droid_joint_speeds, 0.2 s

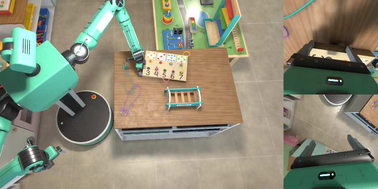R joints 97 45 -64 116 -70 115 -104, 457 -204 486, 0 0 -100, 0 100 0, 110. L joints 68 110 -119 116 59 -37 60, 221 620 36, 12 10 -99, -62 79 1, 110. Torso joints 705. Base. Camera 770 73 1491, -24 25 -94, 69 72 1

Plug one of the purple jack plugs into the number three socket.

[0.00, 0.00, 0.00, 0.00, 0.00, 0.00, 0.00, 0.00, 0.00, 0.00, 0.00, 0.00, 0.00, 0.00, 0.00, 0.00, 0.000, 0.000, 0.000, 0.00]
